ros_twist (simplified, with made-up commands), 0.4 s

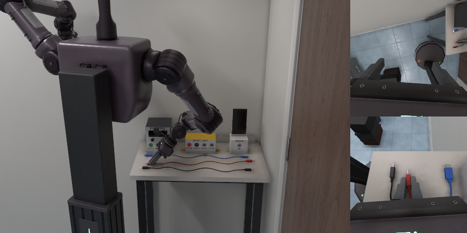R 382 3 16, -25 59 -76, 92 39 0, 11. L 374 415 452, 0 0 -100, 0 -100 0, 110. Base. Camera -1119 -699 874, 87 34 -35, 35 -94 -1

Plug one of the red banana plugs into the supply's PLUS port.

right_twist: {linear: {x: 0.003, y: -0.002, z: 0.009}, angular: {x: 0.00, y: 0.00, z: -0.14}}
right_gripper: {position: 0.000}
left_twist: {linear: {x: 0.000, y: 0.000, z: 0.000}, angular: {x: 0.00, y: 0.00, z: 0.00}}
left_gripper: {position: 0.110}
cmd_vel: {linear: {x: 0.000, y: 0.000}, angular: {z: 0.000}}
